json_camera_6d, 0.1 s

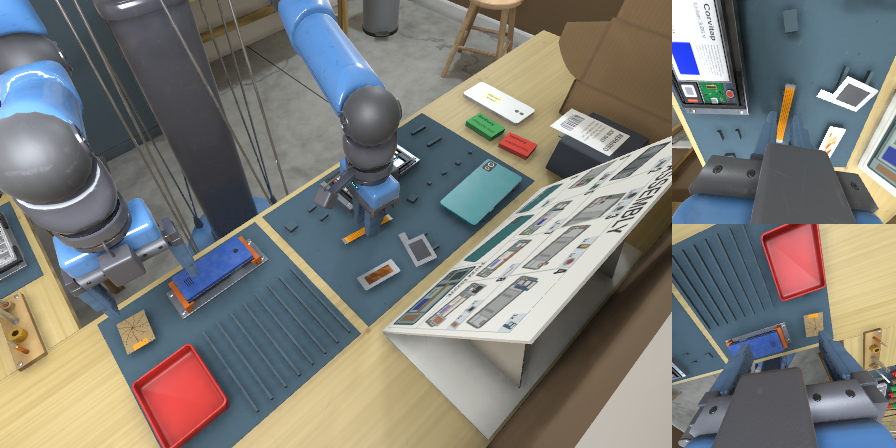R -240 78 512, 4 60 80, -83 46 -30, 94. L 55 -5 689, 4 60 80, 53 66 -53, 21. Base. Camera 581, -4 -60 -80
{"right": {"position": [-0.240, 0.078, 0.512], "rotation": [0.548, 0.654, -0.521, -0.835, 0.462, -0.299], "gripper": 0.094}, "left": {"position": [0.055, -0.005, 0.689], "rotation": [0.849, -0.444, 0.286, 0.526, 0.665, -0.530], "gripper": 0.021}, "base": [0.000, 0.000, 0.000]}

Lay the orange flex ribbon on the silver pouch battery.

{"right": {"position": [-0.240, 0.078, 0.512], "rotation": [0.548, 0.654, -0.521, -0.835, 0.462, -0.299], "gripper": 0.094}, "left": {"position": [0.055, -0.004, 0.691], "rotation": [0.851, -0.442, 0.286, 0.524, 0.666, -0.532], "gripper": 0.021}, "base": [0.000, 0.000, 0.000]}
